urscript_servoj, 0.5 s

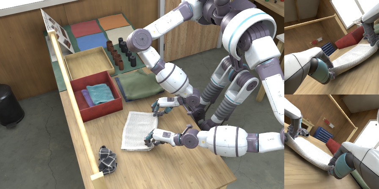R joints 105 -12 -141 114 44 -115 169, 479 66 39, 45 -21 -87, 78 -38 50, 0, tips 20 44 153, 29 65 155, 5 63 154. L joints 19 62 -33 115 17 -9 34, 586 252 37, 41 -28 -87, -73 47 -50, 1, tips 23 -49 152, 30 -71 154, 6 -69 153. Torso joints 495. Base. Camera 868 1005 1221, -22 -67 -71, -94 35 -4
servoj([1.8277, -0.2016, -2.4547, 1.9922, 0.7622, -2.0100, 2.9437]) # right
rq_move(255) # right
set_thumb([0.020, 0.044, 0.153]) # right
set_index([0.029, 0.065, 0.155]) # right
set_middle([0.005, 0.063, 0.154]) # right
servoj([0.3349, 1.0878, -0.5750, 2.0016, 0.2950, -0.1536, 0.5982]) # left
rq_move(253) # left
set_thumb([0.023, -0.049, 0.152]) # left
set_index([0.030, -0.071, 0.154]) # left
set_middle([0.006, -0.069, 0.153]) # left
set_torso([0.495])
set_base([0.000, 0.000, 0.0000])

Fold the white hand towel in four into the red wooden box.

servoj([1.8248, -0.2003, -2.4513, 1.9959, 0.7595, -2.0123, 2.9495]) # right
rq_move(167) # right
set_thumb([0.021, 0.028, 0.153]) # right
set_index([0.030, 0.089, 0.154]) # right
set_middle([0.006, 0.089, 0.155]) # right
servoj([0.3358, 1.1001, -0.5783, 2.0097, 0.3010, -0.1635, 0.6010]) # left
rq_move(168) # left
set_thumb([0.022, -0.027, 0.154]) # left
set_index([0.030, -0.089, 0.155]) # left
set_middle([0.006, -0.088, 0.154]) # left
set_base([0.000, 0.000, 0.0003])
